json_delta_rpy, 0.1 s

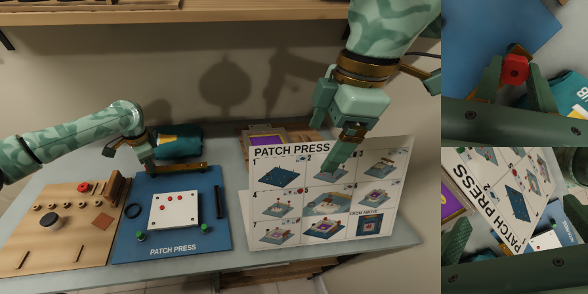R 397 -186 325, 0 0 -100, -99 17 0, 110. L 533 256 74, 0 0 -100, 80 60 0, 30. Base. Camera 150 2 552, 71 1 -71, 2 -100 0

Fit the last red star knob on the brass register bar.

{"left": {"rotation": {"roll": 0.0, "pitch": 0.0, "yaw": -3.0}, "grip": 0.41}}
